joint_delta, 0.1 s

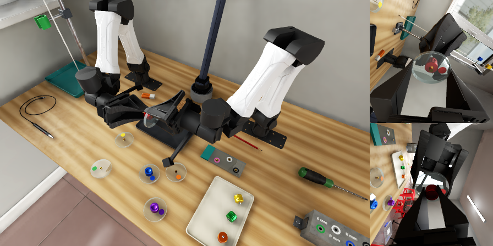R joints 22 13 131 -54 21 74, 338 -2 190, 0 100 0, -27 0 96, 24. L joints 24 -3 148 -55 22 -72, 345 18 191, -3 -100 0, 30 -1 95, 69. Camera 618 312 634, -53 -35 -77, -54 84 -1

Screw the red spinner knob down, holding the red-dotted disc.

R500523511465501696490 L500521516479496288490
